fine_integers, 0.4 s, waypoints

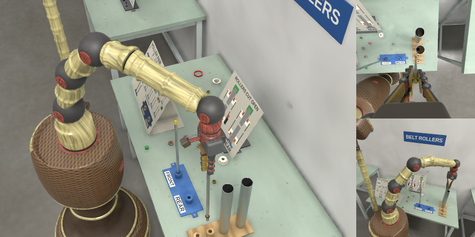R 630 -252 441, 1 0 -100, 48 -88 1, 11. Base. Camera 691 -1049 1539, -13 67 -73, 99 16 -3
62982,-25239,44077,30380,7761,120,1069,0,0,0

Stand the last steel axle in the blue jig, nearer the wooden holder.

56753,-18154,43077,30497,7773,85,0,29,82,0
